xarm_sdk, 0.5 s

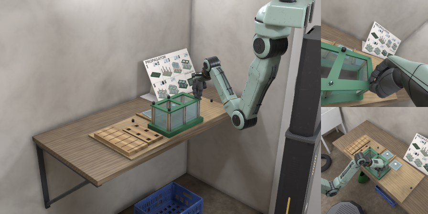R 518 -273 1038, 0 -2 -100, 71 -70 1, 3, tips 21 46 148, 31 68 149, 8 69 149, -13 51 68. Base. Camera -345 1640 1913, 46 -79 -41, -86 -50 0
arm.set_servo_cartesian([517.7, -273.2, 1037.9, 179.3, 0.6, 45.6])
arm.set_gripper_position(24)
arm.move_thumb(20.7, 46.1, 148.3)
arm.move_index(31.3, 67.7, 149.1)
arm.move_middle(8.0, 69.2, 149.3)
arm.move_ring(-13.4, 51.2, 67.8)
base.move(0.0, 0.0, 0.0)

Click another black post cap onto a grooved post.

arm.set_servo_cartesian([517.5, -273.1, 1043.2, 180.0, 0.8, 45.6])
arm.set_gripper_position(0)
arm.move_thumb(22.3, 73.3, 136.6)
arm.move_index(28.4, 56.0, 144.3)
arm.move_middle(7.3, 55.8, 143.3)
arm.move_ring(-13.4, 51.2, 67.7)
